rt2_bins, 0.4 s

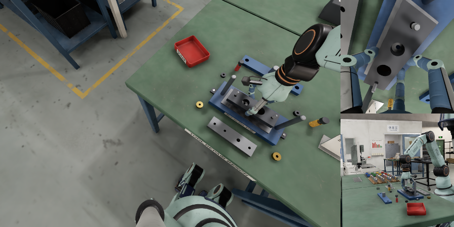R 393 144 54, -6 0 -100, 100 1 -6, 47, tips 0 -47 147, 15 19 143, -15 18 143. Base. Camera 25 245 534, 28 23 -93, 62 -78 0

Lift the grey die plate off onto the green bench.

0 127 128 166 128 128 128 198 128 128 128 130 127 128 125 127 128 128 128 128
